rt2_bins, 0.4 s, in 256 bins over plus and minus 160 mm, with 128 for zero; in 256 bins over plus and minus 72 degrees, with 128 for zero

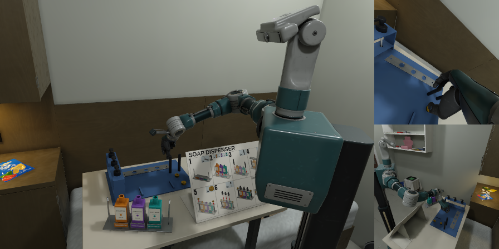R 540 -376 158, -1 -1 -100, 59 -81 0, 37, tips 15 21 124, 24 73 125, 7 73 125, -10 40 66, -21 39 59. Base. Camera 137 634 741, 27 -90 -36, -95 -30 5

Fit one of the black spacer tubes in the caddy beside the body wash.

0 130 85 114 129 128 122 155 128 128 128 128 128 128 128 128 128 128 128 128 128 128 128 128 128 128
